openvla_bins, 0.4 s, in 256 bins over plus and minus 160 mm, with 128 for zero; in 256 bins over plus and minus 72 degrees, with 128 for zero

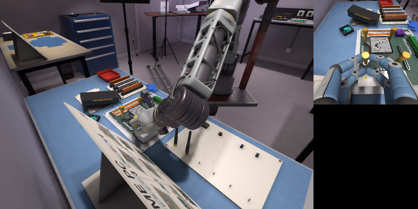R -61 68 552, -50 24 83, 72 -41 55, 12, tips 18 -14 146, 18 14 146, -18 7 144, -18 -7 144. Base. Camera 439, -1 -81 -59

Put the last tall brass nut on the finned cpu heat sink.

127 124 123 102 145 112 27 128 122 130 128 137 131 128 131 129 128 125 129 128 128 128
